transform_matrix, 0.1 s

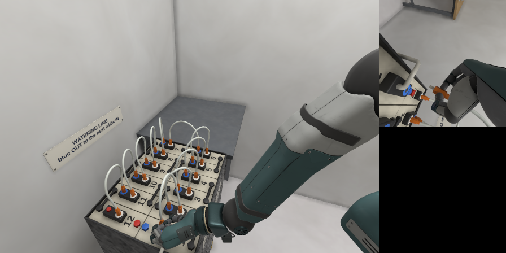R 246 628 963, 71 50 -51, -56 83 3, 2, tips 20 33 108, 18 56 109, 6 45 63. Base. Camera -50 584 1479, 83 -13 -54, -16 -99 -1
matrix: -0.435 -0.559 0.706 0.246 -0.259 0.829 0.496 0.628 -0.862 0.033 -0.506 0.963; gripper: 0.002; thumb: 0.020 0.033 0.108; index: 0.018 0.056 0.109; middle: 0.006 0.045 0.063
base: 0.000 0.000 0.000

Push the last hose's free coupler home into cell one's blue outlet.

matrix: -0.384 -0.557 0.737 0.271 -0.246 0.831 0.499 0.650 -0.890 0.010 -0.456 0.940; gripper: 0.000; thumb: 0.020 0.058 0.089; index: 0.025 0.028 0.085; middle: 0.006 0.044 0.063
